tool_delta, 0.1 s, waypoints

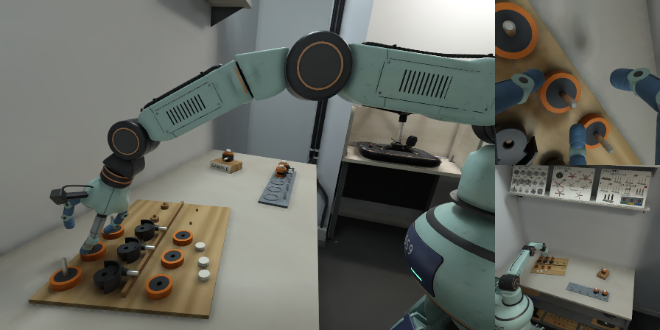R -321 325 467, -46 89 3, -39 -23 89, 69, tips 0 -43 147, 37 21 147, -37 22 147. Base. Camera 391, 2 29 96, 100 -9 0

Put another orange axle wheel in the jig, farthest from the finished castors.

R497499524499500501501t500500500i500500500m500500500 B500500500
